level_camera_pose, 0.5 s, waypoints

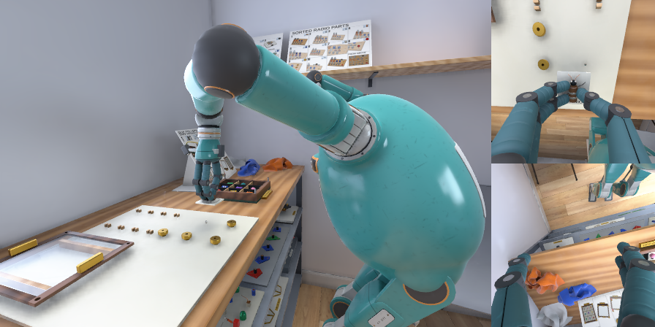R 323 53 1183, 0 100 0, -52 0 -86, 126, tips 0 -75 146, 12 74 147, -12 74 147. L -103 192 634, -4 100 -6, 39 7 92, 9, tips 0 13 145, 12 -13 146, -12 -13 146. Base. Camera 299, -1 17 98, 100 3 0
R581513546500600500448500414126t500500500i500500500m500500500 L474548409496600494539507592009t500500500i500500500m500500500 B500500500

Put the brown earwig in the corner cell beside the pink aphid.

L493548456496600493537508592000t500492497i500506498m500506498
